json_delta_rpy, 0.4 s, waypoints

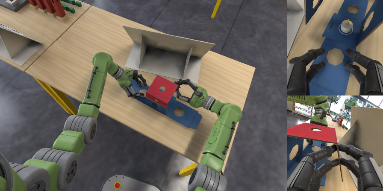R 626 -63 115, 33 93 -17, 89 -25 38, 0, tips 18 -1 143, 18 12 144, -18 17 143, -18 4 141. L 604 105 29, 6 -67 -74, -100 -9 0, 46, tips 18 31 146, 18 -31 147, -18 -31 146, -18 31 147. Base. Camera 165 -45 851, 44 14 -89, 30 -95 1

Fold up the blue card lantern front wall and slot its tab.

{"right": {"position": {"x": -12.3, "y": 4.4, "z": 0.2}, "rotation": {"roll": 6.3, "pitch": 20.5, "yaw": 1.8}, "thumb": {"thumb_x": 0.2, "thumb_y": 16.5, "thumb_z": -10.7}, "index": {"index_x": 0.0, "index_y": -25.1, "index_z": -13.7}, "middle": {"middle_x": 0.0, "middle_y": -22.9, "middle_z": -10.3}, "ring": {"ring_x": 0.0, "ring_y": 16.5, "ring_z": -10.5}}, "left": {"position": {"x": -1.1, "y": -0.6, "z": -8.0}, "rotation": {"roll": 0.0, "pitch": 0.0, "yaw": -0.1}, "middle": {"middle_x": 0.0, "middle_y": -4.0, "middle_z": 1.0}, "ring": {"ring_x": 0.0, "ring_y": -4.8, "ring_z": 0.0}}, "base": {"forward": 0.0, "left": 0.2, "turn_left": 0.0}}
